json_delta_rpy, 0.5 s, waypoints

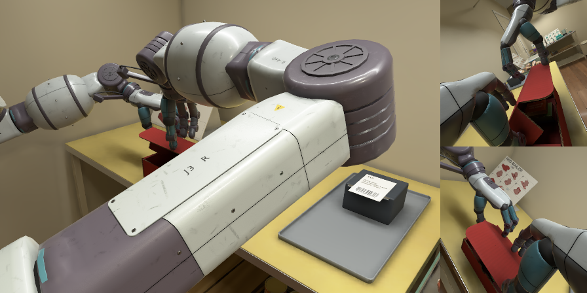R 703 179 1027, 0 0 -100, 90 43 0, 63, tips 21 16 153, 30 99 155, 6 99 154. L 761 302 973, 13 -41 -90, -38 82 -43, 62, tips 21 -16 153, 30 -99 155, 6 -99 155. Base. Camera 141 -510 1377, 66 64 -40, 70 -72 0

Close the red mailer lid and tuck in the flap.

{"right": {"position": {"x": 0.9, "y": 2.0, "z": -16.4}, "rotation": {"roll": 0.2, "pitch": -0.4, "yaw": 0.0}, "grip": 0.52, "thumb": {"thumb_x": 0.0, "thumb_y": 1.1, "thumb_z": 0.0}, "index": {"index_x": 0.0, "index_y": -0.8, "index_z": -0.7}, "middle": {"middle_x": 0.0, "middle_y": -0.8, "middle_z": 0.8}}, "left": {"position": {"x": 28.4, "y": 7.6, "z": 15.9}, "rotation": {"roll": 3.5, "pitch": 1.4, "yaw": -3.3}, "grip": 0.51, "thumb": {"thumb_x": 0.0, "thumb_y": -1.0, "thumb_z": 0.0}, "index": {"index_x": -0.7, "index_y": 0.8, "index_z": 0.2}, "middle": {"middle_x": 0.0, "middle_y": -0.2, "middle_z": 0.0}}, "base": {"forward": -0.1, "left": -0.1, "turn_left": 0.0}}
